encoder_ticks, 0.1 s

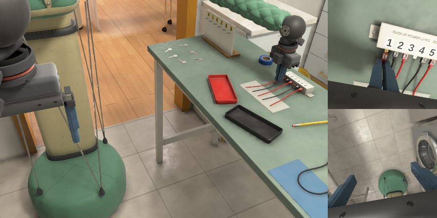R joints 78 24 -76 89 78 -98 62, 839 1 333, 0 0 -100, 0 -100 0, 110. L joints -31 53 31 93 58 -85 79, 414 854 28, 0 1 -100, 100 8 0, 4. Torso joints 851. Camera 1226 73 660, -75 27 -61, 34 94 0
2932,2319,1183,3056,2938,931,2759,110,1694,2650,2395,3107,2705,1076,2948,4,851

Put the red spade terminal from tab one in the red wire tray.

2932,2317,1183,3054,2937,930,2759,110,1695,2649,2395,3104,2709,1075,2946,0,850
